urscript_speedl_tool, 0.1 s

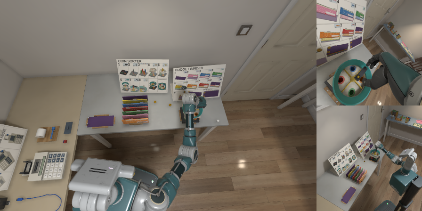R 295 961 492, 4 100 0, 92 -4 40, 39, tips 15 19 124, 24 74 125, 6 73 125, -10 40 66, -21 39 59. Base. Camera 1151, 1 89 45, 100 -1 0

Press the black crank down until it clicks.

speedl(in_tool([-0.008, -0.017, -0.006, 0.05, 0.10, -0.67]), a=5)
rq_move(235)
set_thumb([0.009, 0.154, -0.048])
set_index([-0.017, -0.074, -0.017])
set_middle([-0.010, -0.073, -0.027])
set_ring([0.000, -0.001, -0.012])
set_little([0.008, 0.012, -0.020])
set_base([0.000, 0.000, 0.00])
